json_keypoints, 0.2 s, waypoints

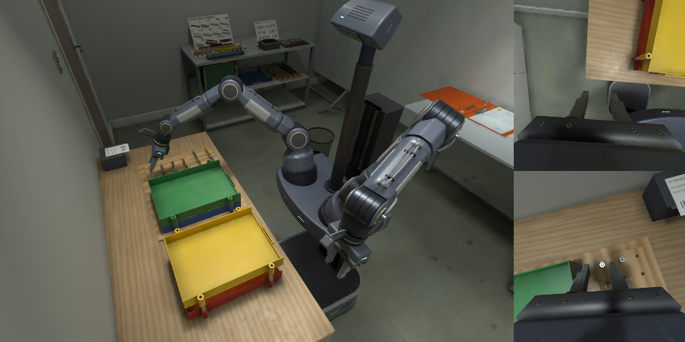R 650 -478 132, 48 -9 -87, -18 -98 0, 36. L 301 379 282, 14 0 -99, -1 -100 0, 40. Base. Camera 680 663 977, -34 -68 -65, -90 44 0
{"right": {"points": [591.9, -466.8, 236.3, 654.9, -450.4, 131.7, 644.7, -505.3, 131.8]}, "left": {"points": [284.7, 378.7, 400.4, 301.3, 348.6, 281.6, 301.6, 408.4, 281.5]}, "base": [0.0, 0.0, 0.000]}

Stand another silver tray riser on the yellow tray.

{"right": {"points": [599.2, -512.2, 214.3, 666.9, -497.9, 112.3, 655.7, -552.6, 112.5]}, "left": {"points": [285.0, 378.7, 400.4, 301.5, 348.5, 281.6, 301.8, 408.4, 281.5]}, "base": [-0.2, -0.1, 0.000]}
